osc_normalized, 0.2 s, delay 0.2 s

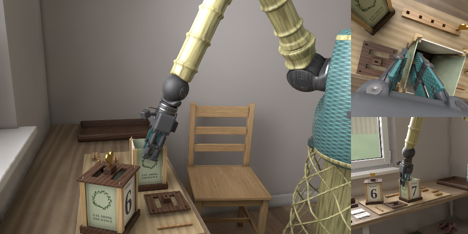R 682 -490 897, 28 -20 -94, -57 -82 1, 18. Base. Camera 1324 176 1275, -73 -63 -26, -66 75 3

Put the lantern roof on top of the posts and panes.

[0.000, 0.000, 0.137, 0.000, 0.000, 0.000, 0.68, 0.000, 0.000, 0.000]
